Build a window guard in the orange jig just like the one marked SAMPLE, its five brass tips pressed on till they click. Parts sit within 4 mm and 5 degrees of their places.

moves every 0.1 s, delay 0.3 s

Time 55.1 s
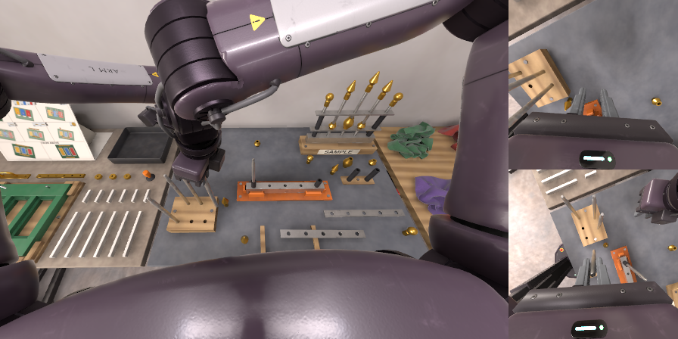C557 R471589301480598505526500597011e556504298 L453628348500600500546500589027e414524292

R550499514e547509488
R550499514e545510485
R550499515e543512482
R550499515e540513480
R550499515e536514479
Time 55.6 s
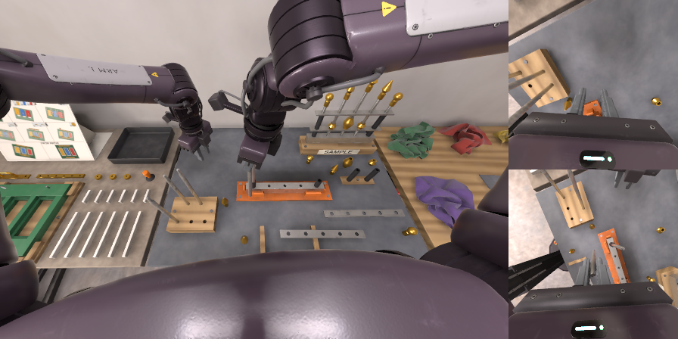C557 R499589309480598505526500597011e583507293 L453628348500600500546500589027e414523292

R550499515e533515479
R549499515e529516480
R549499515e525516480
R549499516e522516481
R549498516e518516483
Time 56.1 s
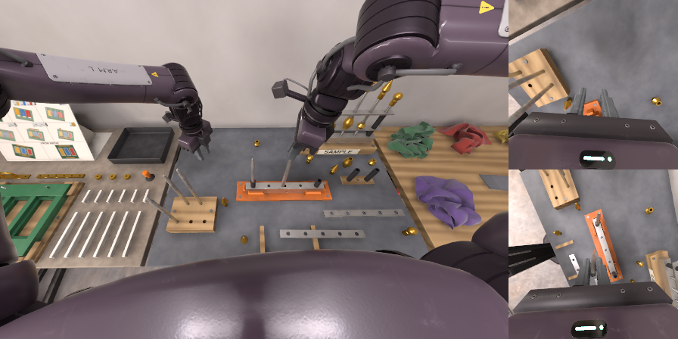C557 R526589318480598505526500597011e605515281 L453628348500600500546500589027e414523292

R549499516e515514485
R546502515e512513488
R540506513e509511491
R526511508e504507496
R510514503
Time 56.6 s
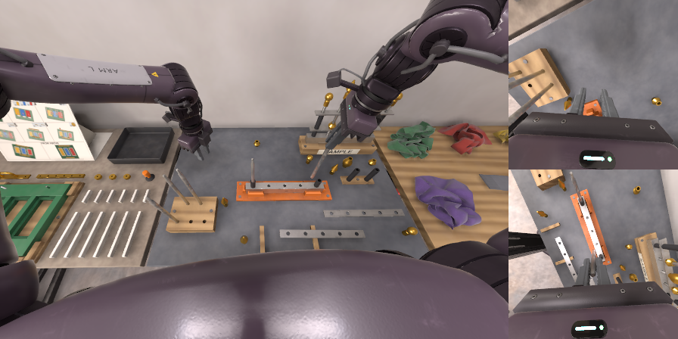C557 R554589326479598505526501597011e618525269 L453628348500600500546500589027e413524292

R501509500
R499502499
hold
hold
hold
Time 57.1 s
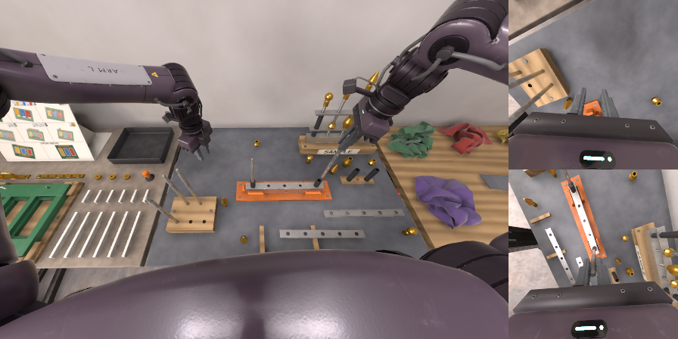C557 R563595329480598505526500597011e621530266 L452628348500600500546500589027e413523292

hold
R497498499
hold
hold
hold
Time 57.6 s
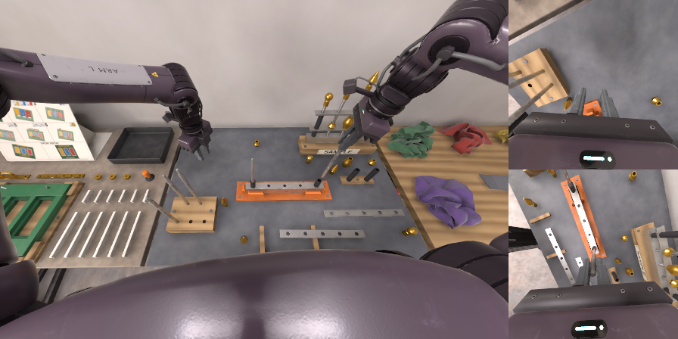C557 R563595330480598505526500597011e621530266 L453628348500600500546500589027e413523292

hold
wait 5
R498506498
R498514498
R499516499
R499513499
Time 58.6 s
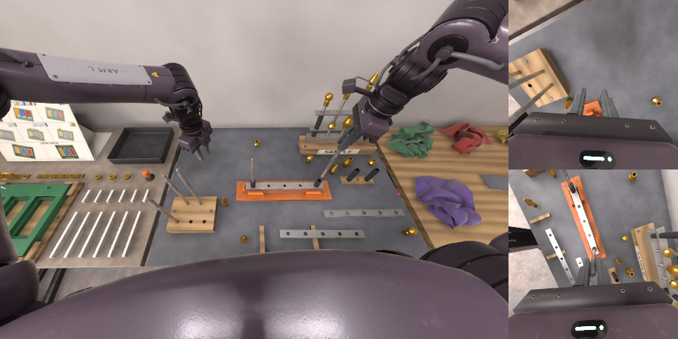C557 R563595330480598505526500597011e621529266 L453628348500600500546500589027e413523292

R499512498
R499512498
R499514498
R499517498
R499518498
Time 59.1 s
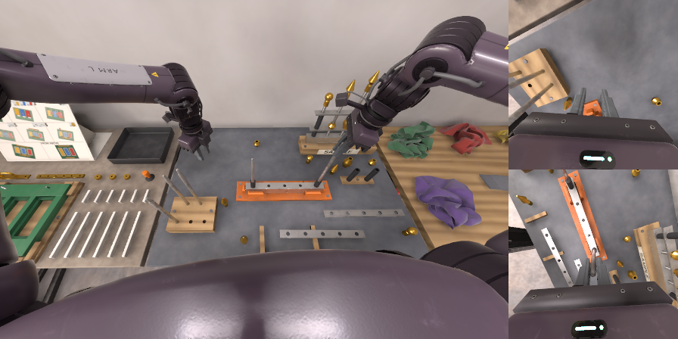C557 R562604330480598505526500597011e621532267 L453628348500600500546500589027e413523292

R499519498
R499520498
R499519498
R500515499
R500511499e499506505
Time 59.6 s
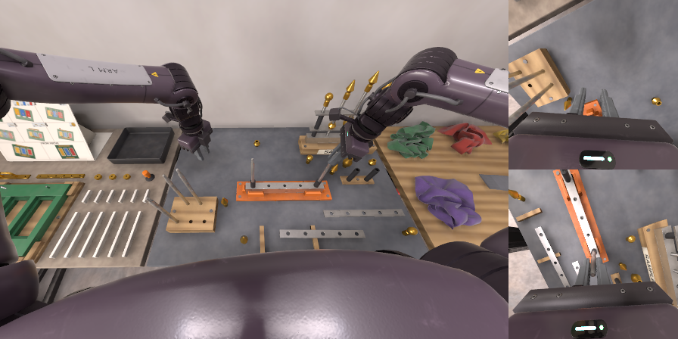C557 R562614330480598505526500597011e622535268 L453628348500600500546500589027e413523292

R499505498
hold
hold
hold
R499500499500500500516
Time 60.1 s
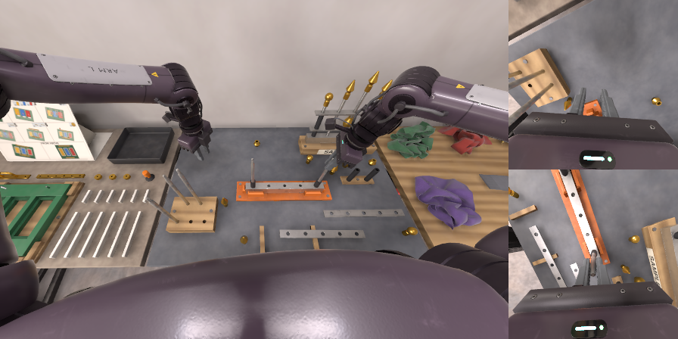C557 R563621330480598505526500597011e622538269 L453628348500600500546500589027e413523292

hold
hold
hold
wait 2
R499494498
R499484498
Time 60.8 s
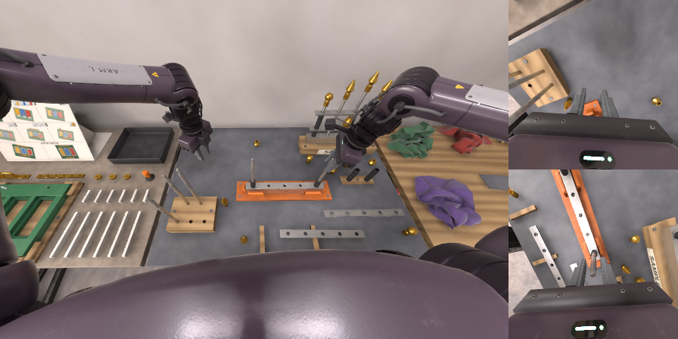C557 R563621330480598505526500597027e622538269 L453628348500600500546500589027e414523292

R499473499
R499463499
R508465499500500499500
R524475501499500497500
R537492503499500496500e501497495
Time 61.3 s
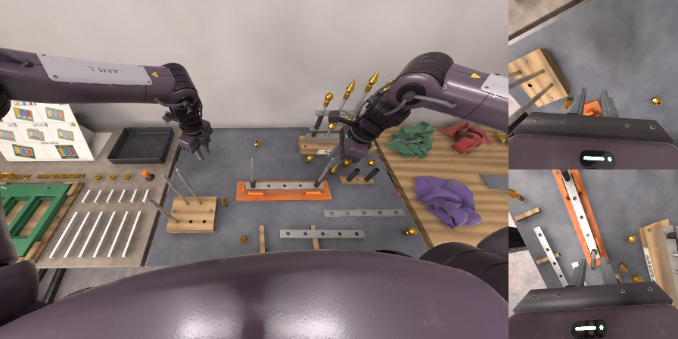C557 R563615330480598506526500597027e622537268 L453628348500600500546500589027e413523292

R543511503498500495500e502500495
R546523503498500494500e503505496
R546526503499500494500e503507496
R545526503499500495500
R544525503499500495500
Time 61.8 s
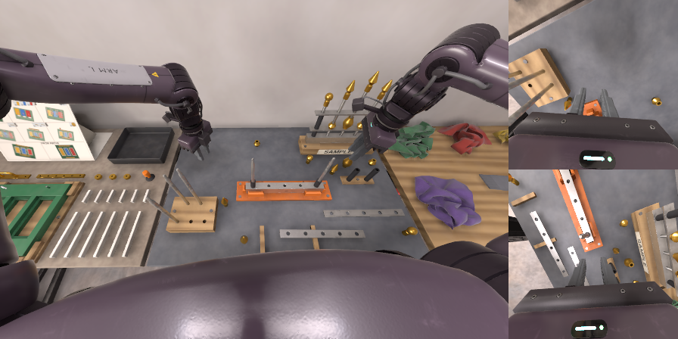C557 R580608331486599503526500597027e623537264 L453628348500600500546500589027e414523292

R543524502499500494500
R542523502499500494500
R535520502500500495500
R525514501500500497500
R514507500500500498500
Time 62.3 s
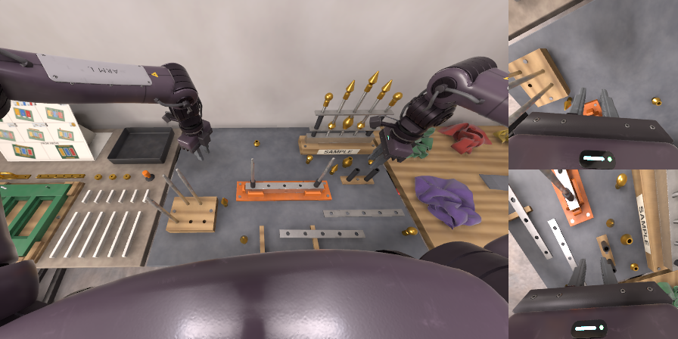C557 R605623333496600501526501597027e625541262 L452628348500600500546500589027e413523292

R505502499
hold
hold
hold
hold
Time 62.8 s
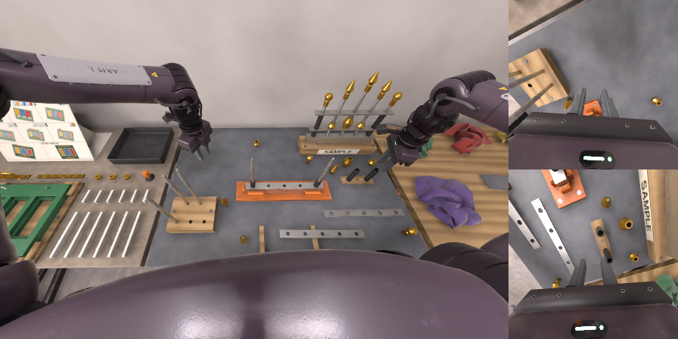C557 R615629334499600500526500597027e625543263 L452628348500600500546500589027e413523292

B500499500
B501492496
B504480489
R502500499 B506468483
B507460479
B507457477
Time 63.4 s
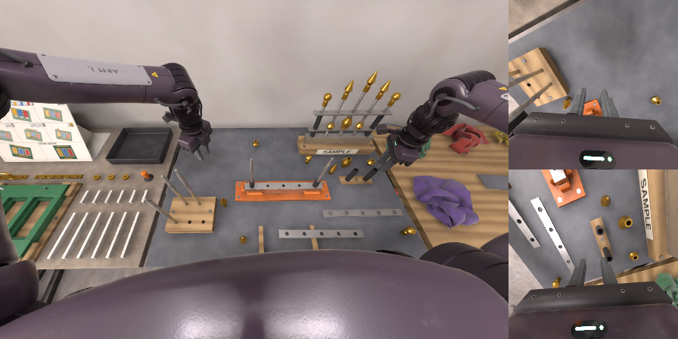C557 R615628334500600500526500597027e625543263 L453628348501600500546500589027e414524292

B506460479
B505470485
B503484492
hold
hold
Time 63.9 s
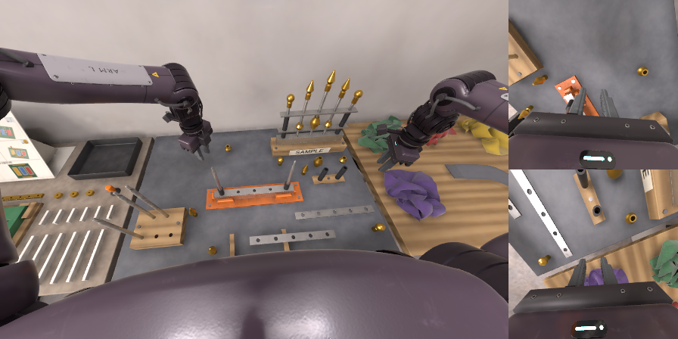C557 R614629334499600500526501597027e623543262 L452628348500600500546500589027e412523291

hold
hold
L507499500500500501500
hold
hold
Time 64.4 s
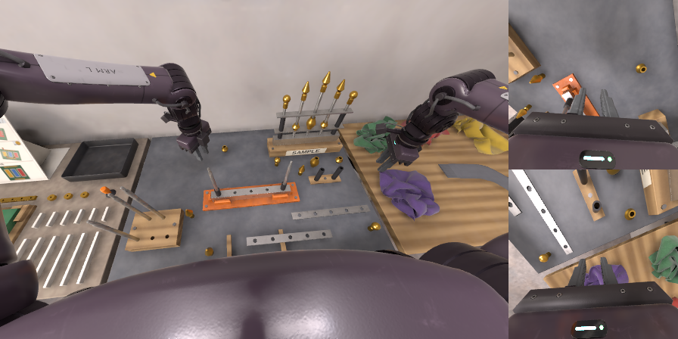C557 R615628334500600500526500597027e627542263 L453628348501600500546500589027e415524292

L496499498
hold
hold
R493505493500498500523
R485511487500496500500
